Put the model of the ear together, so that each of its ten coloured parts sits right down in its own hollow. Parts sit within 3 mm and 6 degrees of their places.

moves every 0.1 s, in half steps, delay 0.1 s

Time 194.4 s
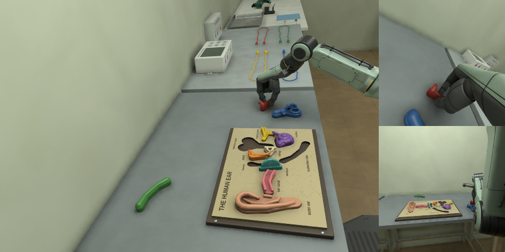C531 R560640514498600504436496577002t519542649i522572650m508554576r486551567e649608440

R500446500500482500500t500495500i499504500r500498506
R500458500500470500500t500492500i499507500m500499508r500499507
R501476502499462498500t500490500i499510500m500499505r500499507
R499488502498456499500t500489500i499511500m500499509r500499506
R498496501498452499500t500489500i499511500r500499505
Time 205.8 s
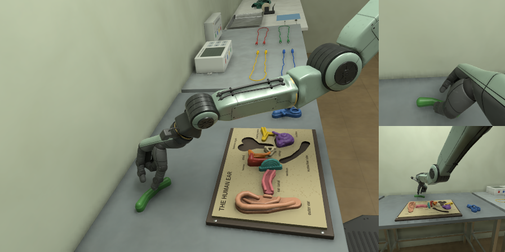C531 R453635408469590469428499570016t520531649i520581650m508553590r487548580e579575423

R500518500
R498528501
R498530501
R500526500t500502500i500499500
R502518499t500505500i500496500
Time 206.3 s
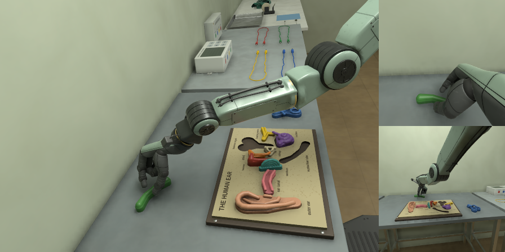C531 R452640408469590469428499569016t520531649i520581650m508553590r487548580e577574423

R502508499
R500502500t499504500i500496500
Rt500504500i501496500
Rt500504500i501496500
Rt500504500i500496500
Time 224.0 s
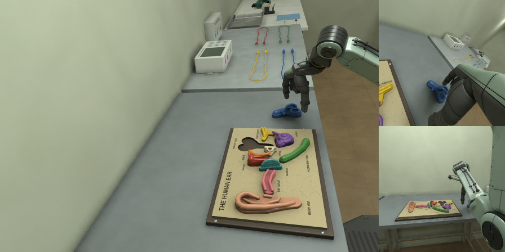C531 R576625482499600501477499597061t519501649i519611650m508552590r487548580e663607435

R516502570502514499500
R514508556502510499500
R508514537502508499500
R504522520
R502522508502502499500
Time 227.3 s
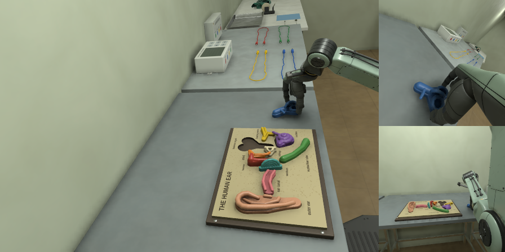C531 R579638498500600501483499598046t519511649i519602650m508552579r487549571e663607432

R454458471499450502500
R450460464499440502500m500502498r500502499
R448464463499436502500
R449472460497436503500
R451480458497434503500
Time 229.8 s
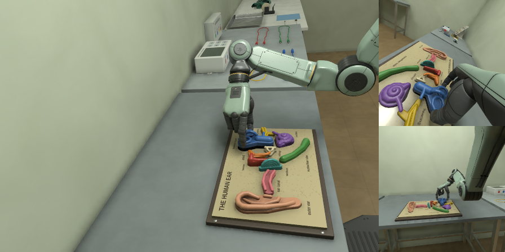C531 R528634449510599494459499409048t519511649i519602650m508555575r487552568e609597453

hold
hold
R500500500498498501500
R499502498
R499506498499500498500
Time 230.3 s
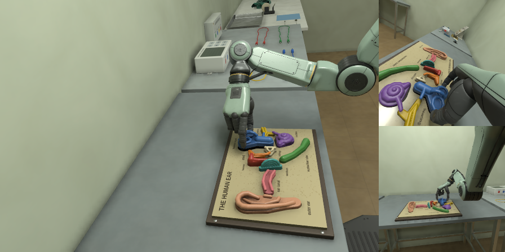C531 R528634449509599494460498409048t519511649i519602650m508555575r487552568e609597453

R499508498499500498500
R500508500
R500510500
R500510500
R500506500
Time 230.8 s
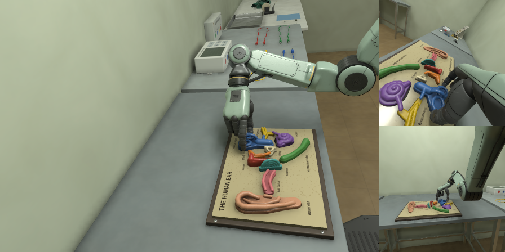C531 R528637448510599493460498408048t519511649i519602650m508555575r487552568e609597453

R500504500
hold
hold
hold
R500502500t501509500i501491500
Rt500501500i500499500
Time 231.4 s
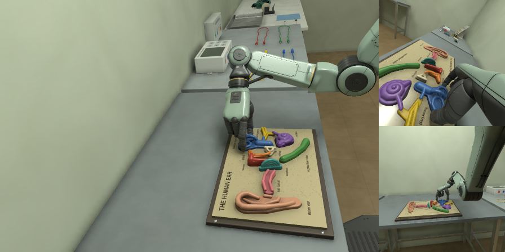C531 R528638449510599493460498408048t519511649i519602650m508555575r487552568e609597453

Rt500499500i500501500
R500498500
R500494500t500499500i500501500
R500486500t500499500
R495466504501502502500t500497500i500503500
R490448509501506502500i500502500m500499503r500499503
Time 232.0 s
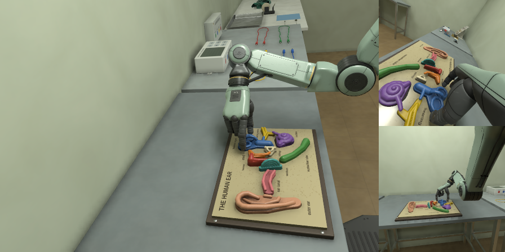C531 R528635449510599493460498409052t519509649i519604650m508555575r487552568e609597453

R494436523504516505500t500494500i500505500m500498508r500497507
R502432535507526510500t500493500i500506500m500498509r500497508
R514434535509528510500m500499509r500498507
R525442528508526508500m500500506r500499505
R518456520505518505500r500500503
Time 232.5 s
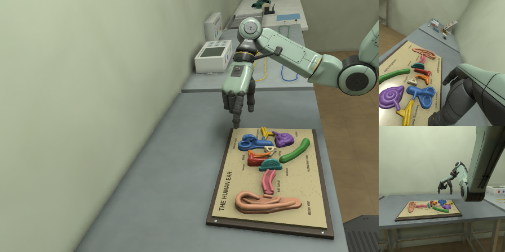C531 R528618456502600498443499418062t519500649i519612650m508552587r487548577e611597455

R507472510502508501500m500500502
R499486504
R498494501
hold
R502500499
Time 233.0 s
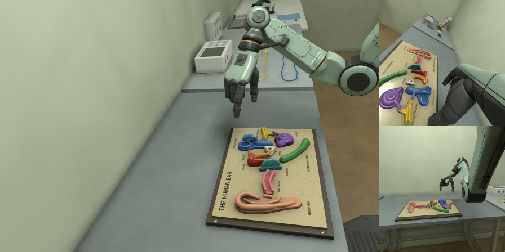C531 R530612458500600500438500422063t519500649i519612650m508552589r487549579e612598455

hold
hold
hold
hold
hold
hold
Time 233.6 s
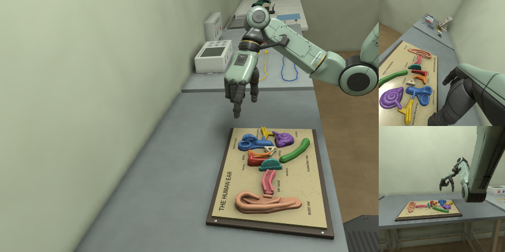C531 R530612458500600500438500422063t519500649i519612650m508552589r487549579e612598455

hold
hold
hold
hold
hold
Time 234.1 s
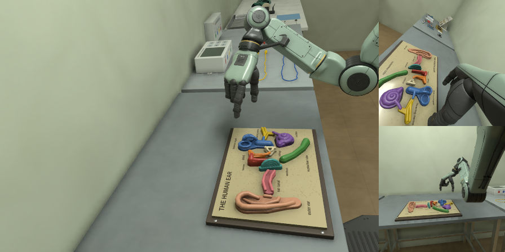C531 R530612458500600500438500422063t519500649i519612650m508552589r487549579e612598455

done
